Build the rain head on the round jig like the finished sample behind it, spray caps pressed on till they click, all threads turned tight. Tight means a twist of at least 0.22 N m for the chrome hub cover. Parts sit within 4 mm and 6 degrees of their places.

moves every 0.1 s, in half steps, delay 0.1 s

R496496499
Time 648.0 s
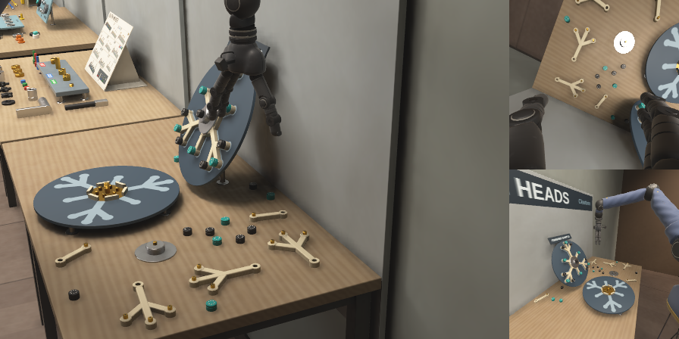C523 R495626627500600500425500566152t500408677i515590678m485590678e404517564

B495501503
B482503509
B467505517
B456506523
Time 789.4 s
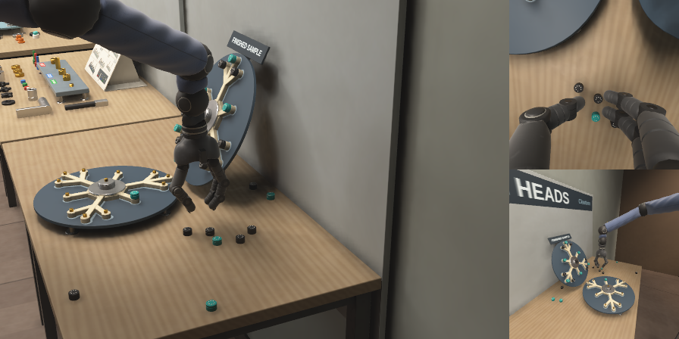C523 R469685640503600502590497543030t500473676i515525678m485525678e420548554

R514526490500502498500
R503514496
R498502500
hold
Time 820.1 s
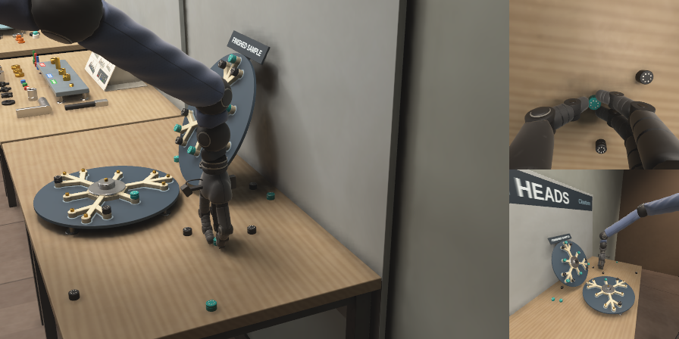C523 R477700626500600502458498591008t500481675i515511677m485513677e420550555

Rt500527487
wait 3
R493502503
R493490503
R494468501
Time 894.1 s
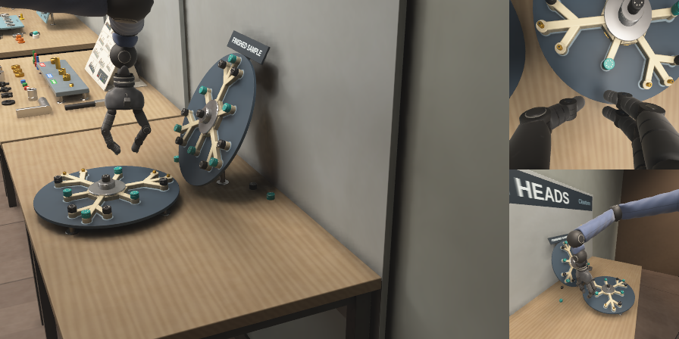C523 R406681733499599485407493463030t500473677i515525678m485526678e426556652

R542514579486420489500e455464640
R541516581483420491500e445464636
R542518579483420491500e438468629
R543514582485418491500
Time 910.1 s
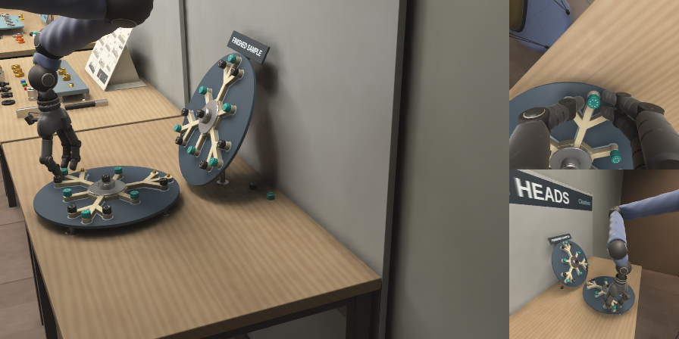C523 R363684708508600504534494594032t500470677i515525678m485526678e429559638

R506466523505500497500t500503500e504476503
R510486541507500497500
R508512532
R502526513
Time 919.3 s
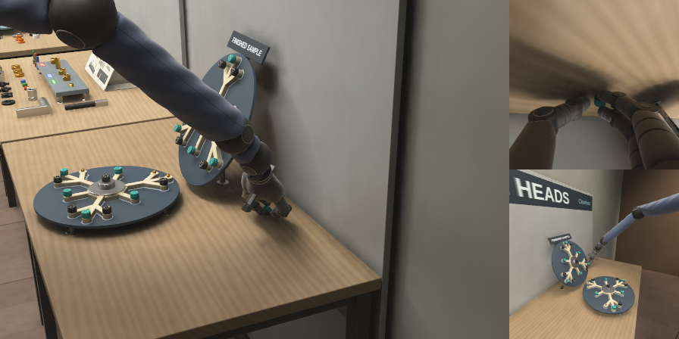C523 R508698660512578562417474549012t500482677i515517678m485518678e424554566

R496494501
R495490503
R497482504t500493500i500507500m500507500
R496474501t500491500i500509500m500510499
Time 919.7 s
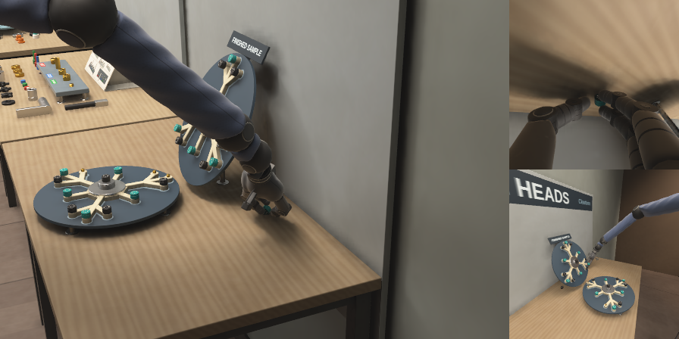C523 R508696661511578561417474549019t500479677i515520678m485522680e424553565

R496466499m500507499
R496456499m500502499
R497454504491506504500m500499499
R497462507471516511500
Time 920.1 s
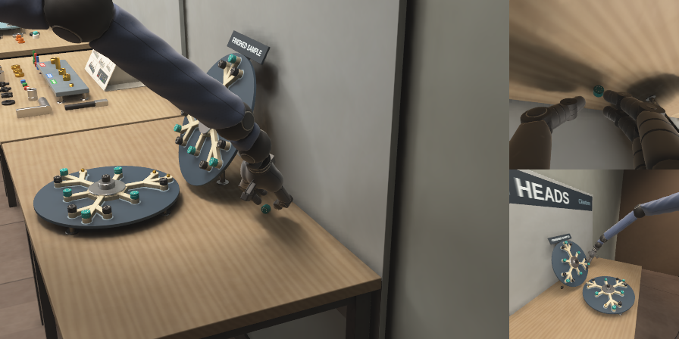C523 R508688661512581557419475553030t500473677i515525678m485526678e423549561

R495474515456524516500
R494484519445528520500e538482611
R494494519441530521500
R496496520445528520500
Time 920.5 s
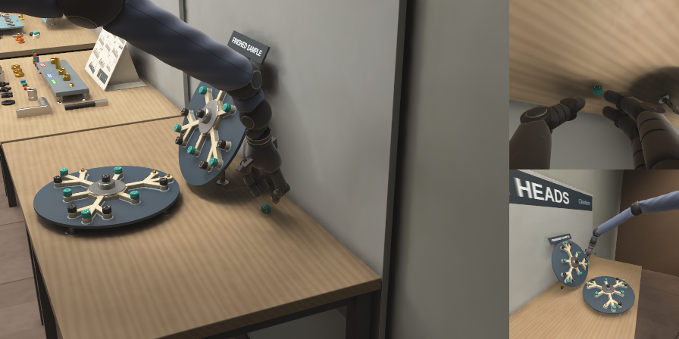C523 R507687663508596526433486573030t500473677i515525678m485526678e429545578

R496502511452524517500
R495506507467516512500
R495508505480510506500
R494506499489506502500
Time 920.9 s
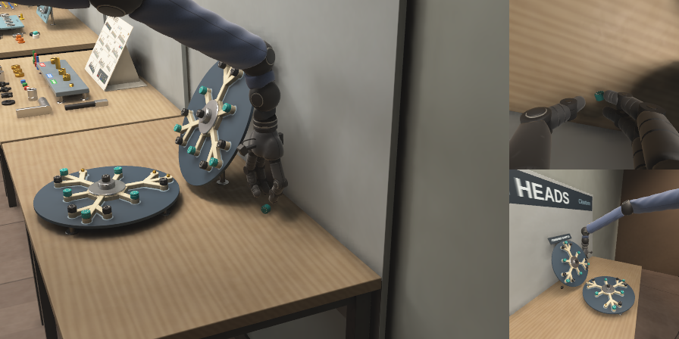C523 R507689664500600502444499583030t500473677i515525678m485526678e432546600

R496500499
hold
R498496500498500500500
hold
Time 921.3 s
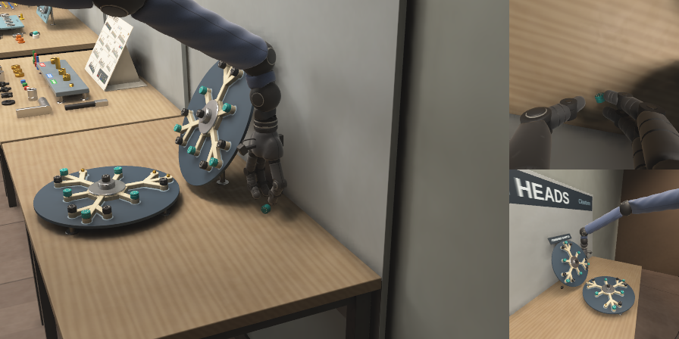C523 R507689664500600500444500583030t500473677i515525678m485526678e433547602

hold
hold
R496496499
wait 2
R496496499500488500500
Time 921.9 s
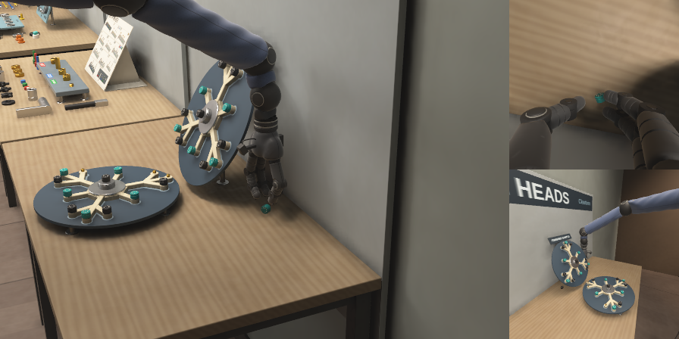C523 R507689664500600500444500583030t500473677i515525678m485526678e433547603

R496498501502472500500
R493502503504454503500
R493504503504440503500
R493504505504432503500e499512524
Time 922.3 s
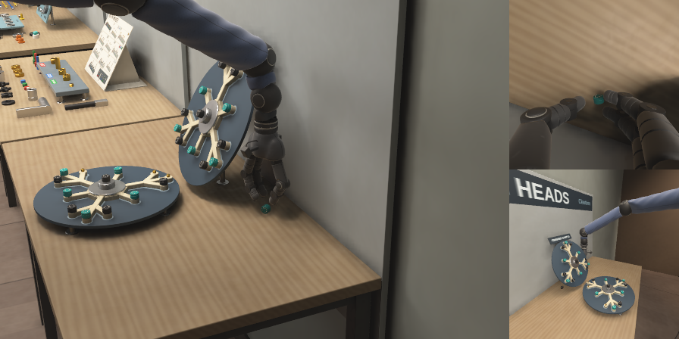C523 R506691665498600502418498557030t500473677i515525678m485526678e433546604

R493504505504430503500
R493508503504442501500e502520523
R495510503504458501500e500528520
R496518499502478500500e499530524
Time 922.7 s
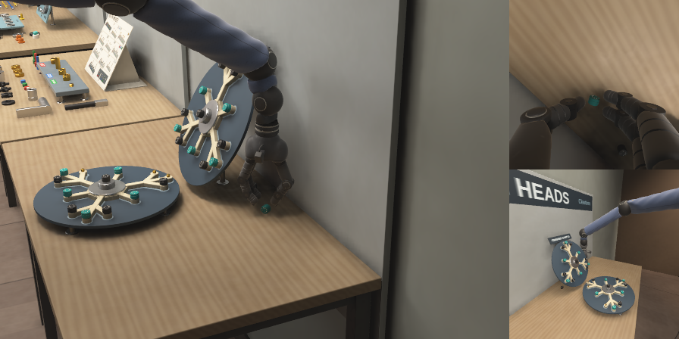C523 R506693666496600503403496524030t500473677i515525678m485526678e433548605

R496528499500490500500e498536530
R496526499e499532528
R494522499
R498510500
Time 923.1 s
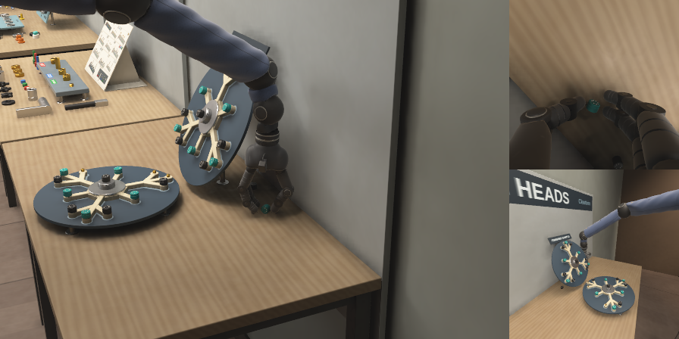C523 R506699666496600503402495520030t500473677i515525678m485526678e432552608

Rt500505500i500495500m500496500
R496498499m500495500
Rt500505500i500495500m500495500
Rt500505500i500495500m500495500
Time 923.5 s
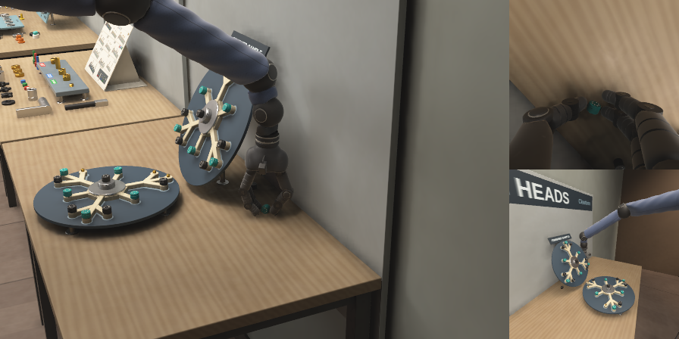C523 R506699666496600503402496520021t500477677i515521678m485522678e432552608

Rt500502500i500499500m500498500
Rt500504499i500497499m500497499
Rt500506497i500496498m500495498
Rt500507497i500495498
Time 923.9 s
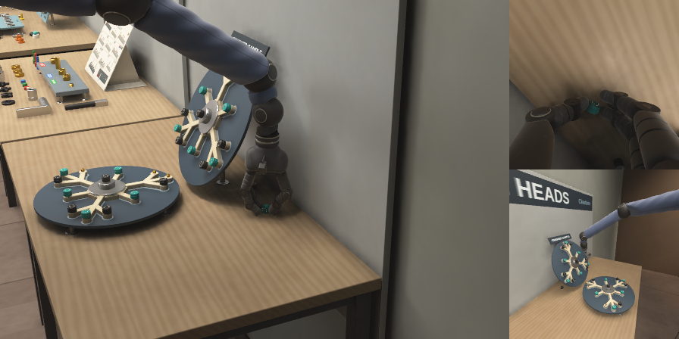C523 R506699666496600503402496520015t500481676i515517677m485519678e432552608

R496494499t500506498m500495498
R496482499m500494498
R497470495500502500500t500504499
R494468477498516498500
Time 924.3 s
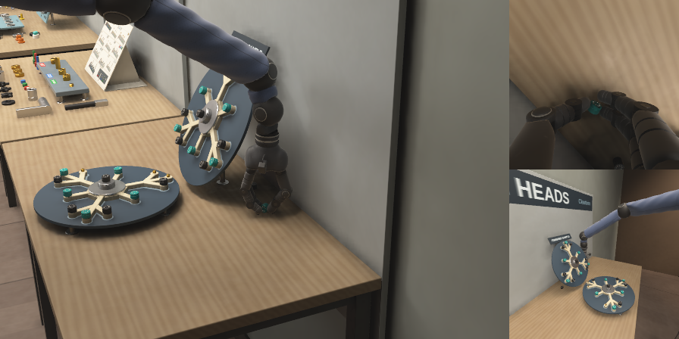C523 R506697665496600503402496520012t500482676i515514676m485520678e432551606

R492474458496530497500
R489480441496546497500
R485482442497556495500
R477486449496570497500
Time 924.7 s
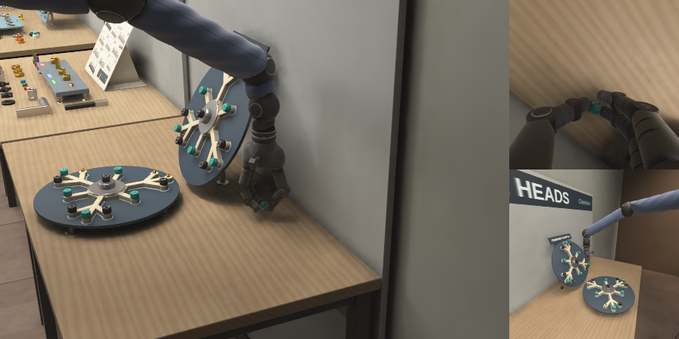C523 R504693655500600501413499549012t500482676i515514676m485520678e431549593

R473488462498582500500e493506462
R469490470500588500500e494504466
R469490472501586504500
R469494472505582515500
